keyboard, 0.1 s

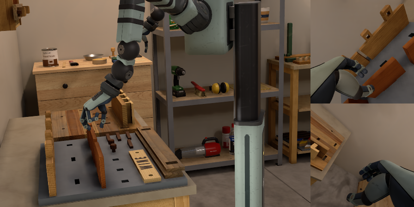R -92 265 2295, -1 100 0, -99 -1 12, 50, tips 13 8 105, 18 71 106, 3 71 105, -10 72 102. L -214 399 1423, -2 100 6, 96 0 27, 28, tips 13 -19 104, 20 -60 105, 5 -60 105, -8 -34 56. Base. Camera 540, -1 23 97, 100 5 0

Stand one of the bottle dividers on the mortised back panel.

L> d5 s23 e1
